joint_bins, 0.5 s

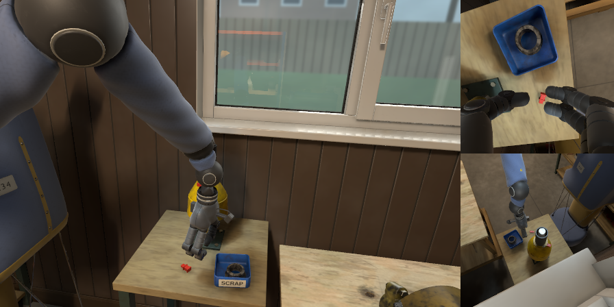R joints 124 10 -129 111 -44 23 -59, 655 66 789, -7 7 -100, -36 -93 -4, 25, tips 0 -25 159, 15 23 160, -15 23 160. Torso joints 494. Base. Camera 768 -661 1340, -5 95 -31, 100 7 4

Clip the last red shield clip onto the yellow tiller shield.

107 127 134 128 116 114 71 41 128 128 128 128 128 128 128 128 128 129 128 128 128
